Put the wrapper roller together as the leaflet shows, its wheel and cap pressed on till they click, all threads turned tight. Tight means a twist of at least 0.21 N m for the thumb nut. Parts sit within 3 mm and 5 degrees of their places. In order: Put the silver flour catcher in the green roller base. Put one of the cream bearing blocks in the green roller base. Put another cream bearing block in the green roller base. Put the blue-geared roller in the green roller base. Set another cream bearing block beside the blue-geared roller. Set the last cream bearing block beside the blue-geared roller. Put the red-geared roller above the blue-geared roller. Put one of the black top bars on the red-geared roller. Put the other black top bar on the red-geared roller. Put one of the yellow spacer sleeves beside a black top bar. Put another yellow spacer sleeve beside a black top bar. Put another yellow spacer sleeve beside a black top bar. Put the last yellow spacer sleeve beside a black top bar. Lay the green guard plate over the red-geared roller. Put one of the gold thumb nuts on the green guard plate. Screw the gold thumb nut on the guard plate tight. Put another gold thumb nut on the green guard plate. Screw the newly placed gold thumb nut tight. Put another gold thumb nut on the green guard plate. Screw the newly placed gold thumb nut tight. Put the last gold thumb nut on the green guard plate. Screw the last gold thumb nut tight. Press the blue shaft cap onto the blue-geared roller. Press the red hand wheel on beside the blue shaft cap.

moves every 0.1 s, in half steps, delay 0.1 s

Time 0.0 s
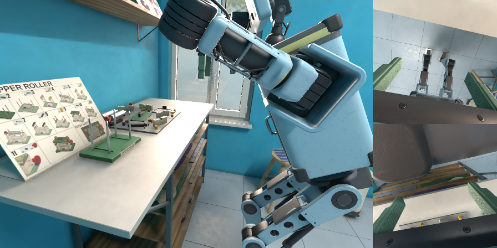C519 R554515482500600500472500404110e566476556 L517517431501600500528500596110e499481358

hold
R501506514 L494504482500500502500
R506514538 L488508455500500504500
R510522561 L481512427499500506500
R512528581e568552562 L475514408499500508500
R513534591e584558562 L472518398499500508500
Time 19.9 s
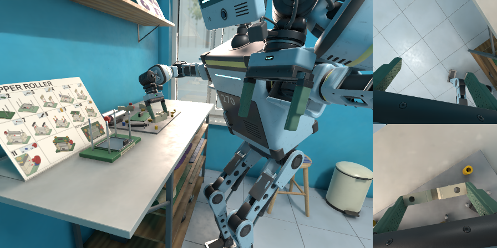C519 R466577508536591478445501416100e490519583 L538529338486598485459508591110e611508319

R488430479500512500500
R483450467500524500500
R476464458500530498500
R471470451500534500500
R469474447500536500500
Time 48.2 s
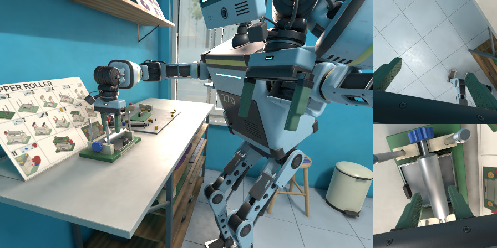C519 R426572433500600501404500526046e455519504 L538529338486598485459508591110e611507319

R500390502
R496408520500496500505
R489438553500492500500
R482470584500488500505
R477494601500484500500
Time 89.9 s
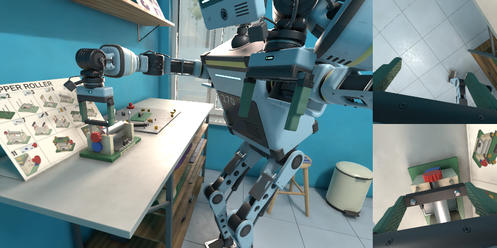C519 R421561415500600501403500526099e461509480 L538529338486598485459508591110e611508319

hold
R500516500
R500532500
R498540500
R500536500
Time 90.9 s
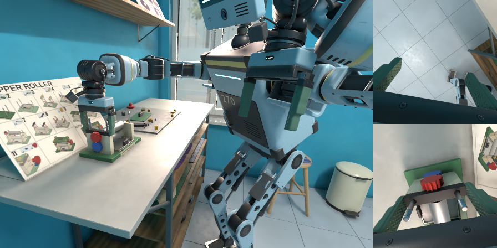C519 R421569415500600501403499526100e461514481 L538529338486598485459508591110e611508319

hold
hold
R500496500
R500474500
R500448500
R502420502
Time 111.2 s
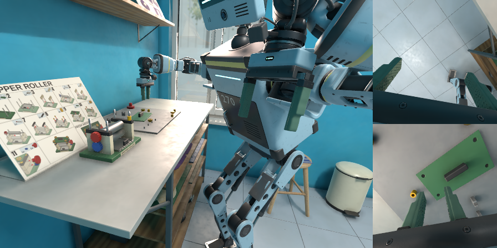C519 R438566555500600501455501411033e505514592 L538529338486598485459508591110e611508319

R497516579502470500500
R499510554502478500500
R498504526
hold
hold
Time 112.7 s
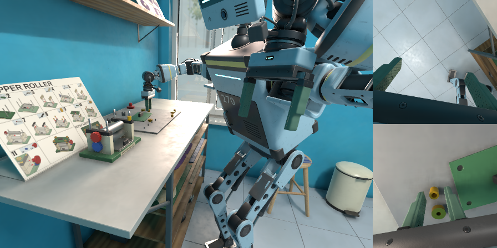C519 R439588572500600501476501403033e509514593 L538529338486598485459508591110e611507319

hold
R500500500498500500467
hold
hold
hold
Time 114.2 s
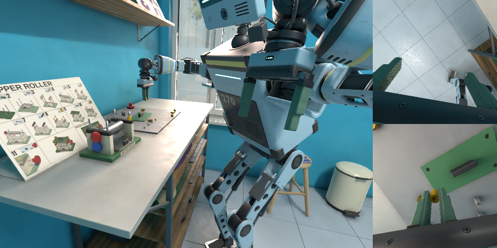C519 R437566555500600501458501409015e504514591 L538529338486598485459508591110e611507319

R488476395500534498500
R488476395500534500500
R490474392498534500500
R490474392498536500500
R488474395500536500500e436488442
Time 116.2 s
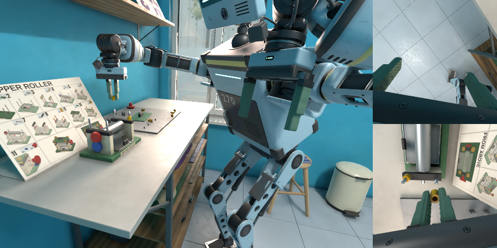C519 R424546454500600501400500500015e455502522 L538529338486598485459508591110e611507319

hold
R498516500
R494532501
R496540500
R498538500
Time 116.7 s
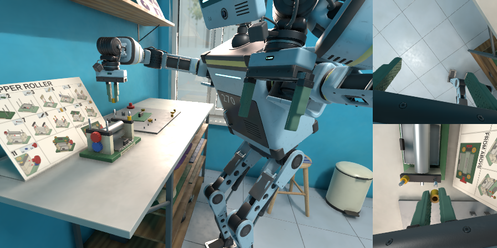C519 R423549454500600501400500500015e455504522 L538529338486598485459508591110e611507319

R500528500
R500520500
R500520500
R500522500
R500522500
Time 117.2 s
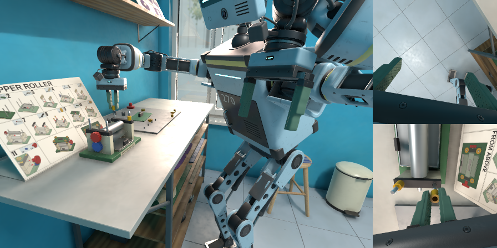C519 R423557454500600501400500500015e454508523 L538529338486598485459508591110e611507319

R500520500
hold
hold
hold
hold
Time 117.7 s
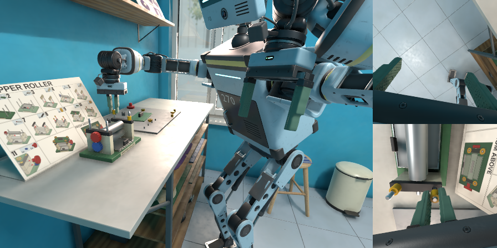C519 R423561454500600501400500500015e454510523 L538529338486598485459508591110e611507319

R500510500
R500520500
R500524500
R500522500
hold
hold
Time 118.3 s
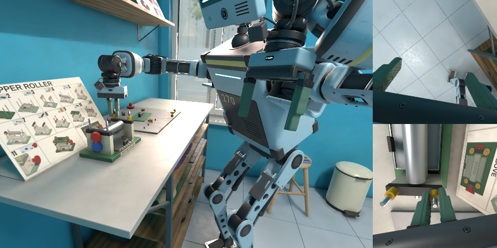C519 R423565454500600501400500500015e454512523 L538529338486598485459508591110e611507319

hold
R500502500502500500513
hold
R500500500
hold
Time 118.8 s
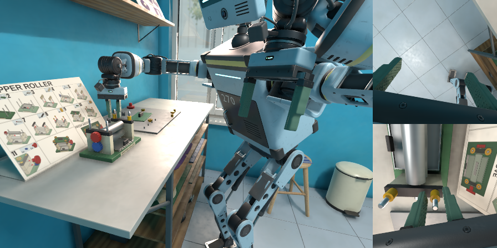C519 R423566454500600502400500500028e454512522 L538529338486598485459508591110e611507319

R500486500
R500462500
R502436504
R507416513
R516428537500498500500
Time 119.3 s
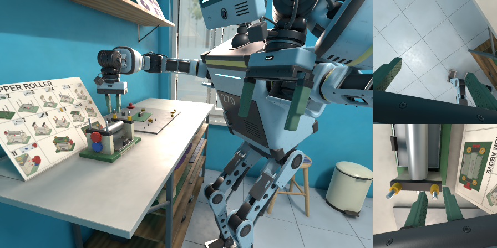C519 R423558454500600502400500500028e454509523 L538529338486598485459508591110e611507319

R531468569500496500500
R541502593500494500500
R543512598500492500500e528506606
R543516598500492500500
R543516596500494498500
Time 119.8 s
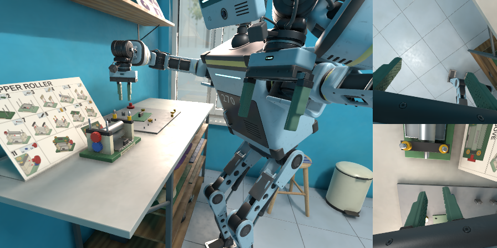C519 R432550473499600501400499496028e459506543 L538529339486598485459508591110e611507319

R543516596500494498503
R543518598502494500500
R543518598502494500500
R543516596500494498500
R543516596500494498500
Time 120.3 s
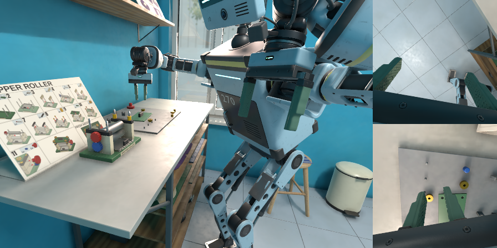C519 R444555499499600501401499490031e474510568 L538529338486598485459508591110e611507319

R543516596500494500500
R543516596502494500500
R543516598502494498500
R543516598500494500500
R543516596500494500500e609514548
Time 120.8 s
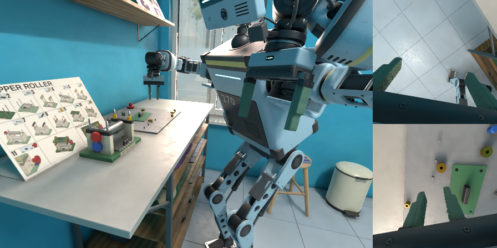C519 R457559525500600501401500484031e498513588 L538529338486598485459508591110e611507319

R543516596502494500503e606518536
R541514597502494500500
R541514597500494500500
R543518598500492498500
R543516596502494500500e603510502
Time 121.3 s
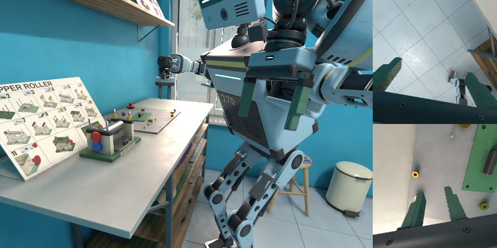C519 R469563552499600501402500478034e530516598 L538529338486598485459508591110e611507319

R543516596502494500500e598514497
R541514591500494500500e588508492
R536512579500494500500e569500489
R525510556e539504490
hold
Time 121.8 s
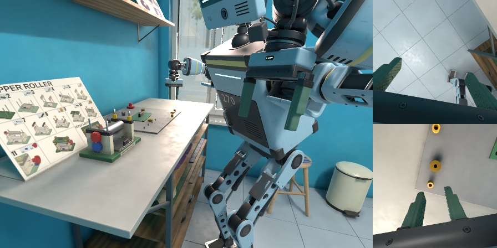C519 R481567576500600501404500472034e555518596 L538529338486598485459508591110e611507319

R500500504
hold
hold
R500526498
R500552498
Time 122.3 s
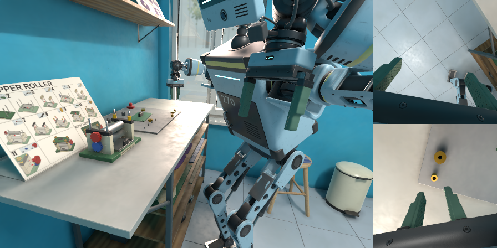C519 R482568579500600501404500472034e557519596 L538529338486598485459508591110e610508319

R502570498500500498500e498510500
R502576500e496512500
R502570500e498510500
R502558500e498510500
R500532498
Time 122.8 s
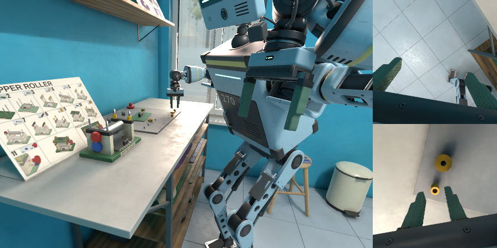C519 R483585579501600501404501472034e556521596 L538529338486598485459508591110e611507319

hold
hold
R500498500500500500467
hold
hold
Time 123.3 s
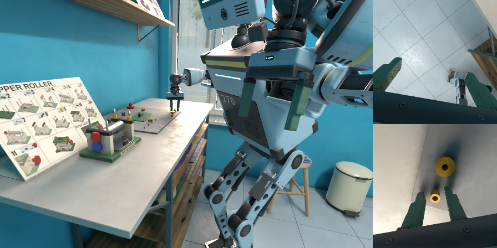C519 R483589579500600501404501472028e556522596 L538529338486598485459508591110e611507319

hold
R500496500
R500476500
R500450500e506492499
R499426490e500492500
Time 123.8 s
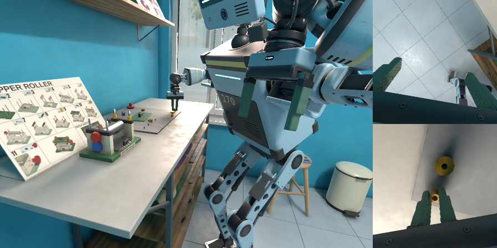C519 R482587579500600501404501472015e556521596 L538529338486598485459508591110e611507319

R494416476e490492503
R485432447500504500500e467492507
R476454418500508498500e441494512
R471472402500510498500e417494510
R470482400500510500500e408494505
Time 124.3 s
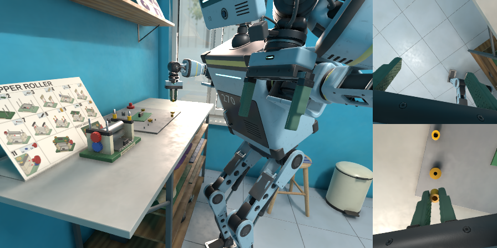C519 R479569568500600501403501475015e549519597 L538529338486598485459508591110e611507319

R470482398498510500500e404492501
R472484400498510500500e395494492
R470484400500510500500
R470484398500510500500
R470484398498510500500
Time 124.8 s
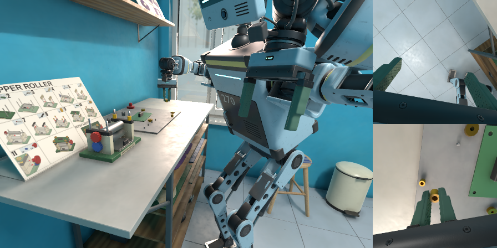C519 R471564541501600502401501484015e521517597 L538529338486598485459508591110e611507319

R470484398498510500500
R472484400498510500500
R472482400500508500500
R470482400500508500500
R470484398500510500500
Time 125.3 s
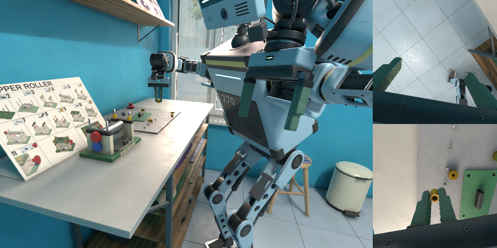C519 R462560514501600502400501493015e490512583 L538529338486598485459508591110e611507319

R470484400498510500500e418478417
R472484400498510502500
R472482400498510502500
R470484400500508500500
R470484400500508500500
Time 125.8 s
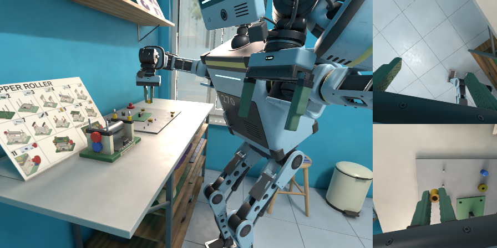C519 R454555486500600501400500502015e468507560 L538529338486598485459508591110e611508319

R470484400500510500500
R470482400498510502500
R473484402498508502500
R473484402500508502500e481480401
R470484400500510500500
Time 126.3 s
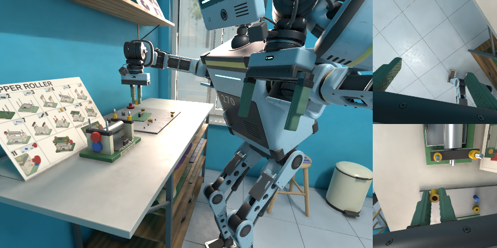C519 R445551459500600502401500511015e457504533 L538529338486598485459508591110e611508319

R470482398498510500500
R470482400498510502500
R471484402498510502500
R471484402500508502500
R471484406500508502500
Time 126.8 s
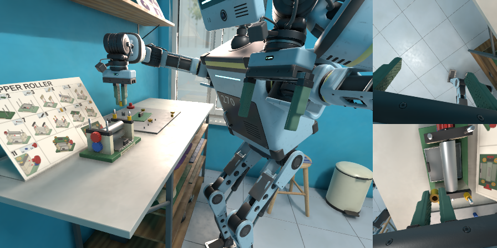C519 R437546432501600502402500520015e456500504 L538529338486598485459508591110e610508319

R474488414498508502500
R482506441498506500500
R489522473
R493520493
hold
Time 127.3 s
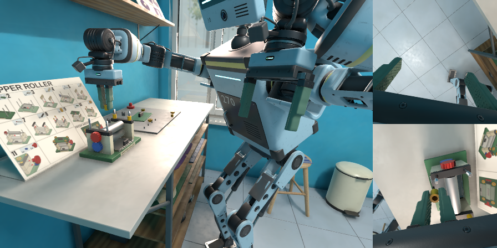C519 R431546413501600502403500526015e462501482 L538529338486598485459508591110e610508319

R500500500
hold
R500502500
R498516502
R498530502500500502500
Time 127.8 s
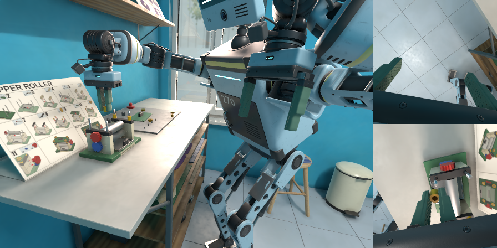C519 R431547413500600501403500526015e462501481 L538529338486598485459508591110e610508319

R498534500
R498530500
R498522500
R500518500
R500520500
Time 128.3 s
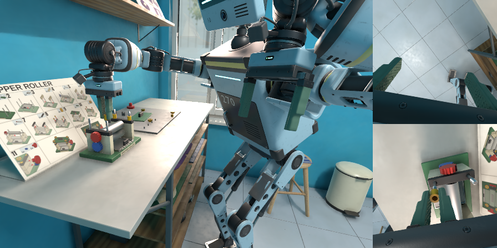C519 R430555413500600501403499526015e461505482 L538529338486598485459508591110e610508319

R500524500
R500522500
R500518500
R500510500
hold
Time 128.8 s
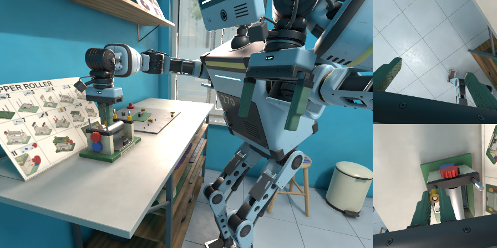C519 R430560413500600501403499526015e460508483 L538529338486598485459508591110e610508319

hold
R500508500
R500518500
R500524500
R500522500
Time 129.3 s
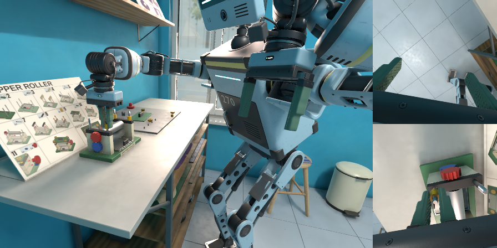C519 R430563413500600501403499526015e460509483 L538529338486598485459508591110e610508319

R500514500
hold
hold
R500500500500500500513
hold
hold
